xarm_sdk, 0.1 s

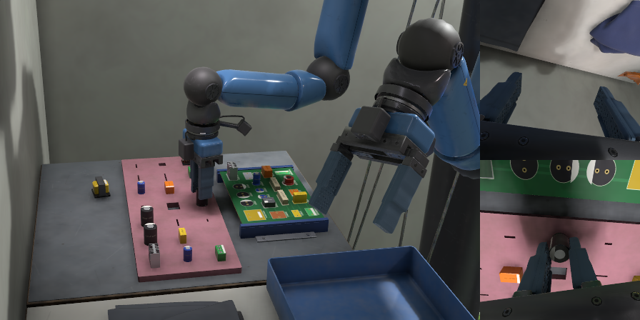R 455 -214 47, 0 0 -100, 11 99 0, 26. L 607 379 315, 65 20 -73, -7 98 20, 94. Base. Camera 1129 908 700, -52 -75 -41, -83 55 3
right.set_servo_cartesian([455.3, -214.1, 46.6, 180.0, 0.1, 173.5])
right.set_gripper_position(235)
left.set_servo_cartesian([606.6, 379.3, 314.9, 164.6, 40.6, 174.1])
left.set_gripper_position(850)
base.move(0.0, 0.0, 0.0)

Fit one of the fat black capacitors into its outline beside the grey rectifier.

right.set_servo_cartesian([455.0, -213.9, 47.5, 180.0, 0.1, 173.5])
right.set_gripper_position(163)
left.set_servo_cartesian([606.6, 379.3, 314.9, 164.7, 40.6, 174.2])
